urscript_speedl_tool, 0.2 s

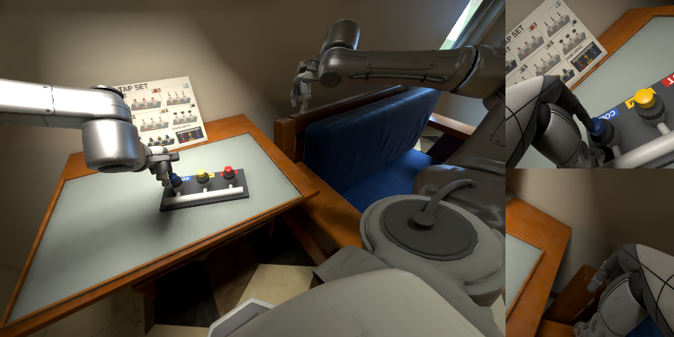R 167 276 603, 0 100 0, -24 0 97, 29, tips 14 20 134, 17 82 135, 7 47 80, -11 43 71. L -255 381 348, 0 100 3, 27 3 -96, 18, tips 14 -26 134, 16 -74 134, 7 -47 80, -11 -44 71. Base. Camera 505, 0 70 71, 100 0 0

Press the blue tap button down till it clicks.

speedl(in_tool([0.001, 0.002, 0.001, 0.00, 0.00, 0.00]), a=5) # right
rq_move(185) # right
set_thumb([0.000, 0.000, 0.000]) # right
set_index([0.000, 0.000, 0.000]) # right
set_middle([0.000, 0.000, 0.000]) # right
set_ring([0.000, 0.000, 0.000]) # right
speedl(in_tool([-0.002, -0.002, -0.042, 0.00, 0.00, 0.00]), a=5) # left
rq_move(207) # left
set_thumb([0.000, 0.000, 0.000]) # left
set_index([0.000, -0.003, 0.005]) # left
set_middle([0.000, 0.000, 0.000]) # left
set_ring([0.000, 0.000, 0.000]) # left
set_base([0.000, 0.000, 0.00])
